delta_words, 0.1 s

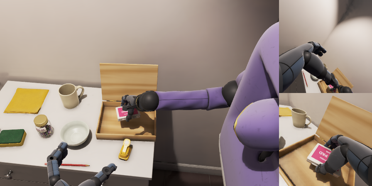R -51 766 639, -31 95 -5, -22 -2 97, 60, tips 17 4 106, 26 79 107, 7 79 107. L -101 413 223, 28 19 94, 95 11 -30, 83, tips 17 11 104, 26 -92 107, 7 -92 107. Camera 844, 0 71 70, 100 -1 0

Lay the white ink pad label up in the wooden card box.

R left 1 down 7 near 1 cw 2 tipright 1 close 15t501524498i500482498m500490500 L right 0
